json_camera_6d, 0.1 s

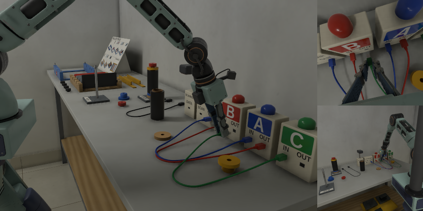R 206 79 914, 35 83 42, 43 25 -86, 16. Base. Camera 1244, 0 -96 -29
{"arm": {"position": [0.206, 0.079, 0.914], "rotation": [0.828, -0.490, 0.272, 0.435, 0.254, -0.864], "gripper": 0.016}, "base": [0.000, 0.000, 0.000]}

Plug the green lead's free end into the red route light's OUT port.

{"arm": {"position": [0.211, 0.078, 0.916], "rotation": [0.826, -0.494, 0.272, 0.436, 0.253, -0.864], "gripper": 0.001}, "base": [0.000, 0.000, 0.000]}
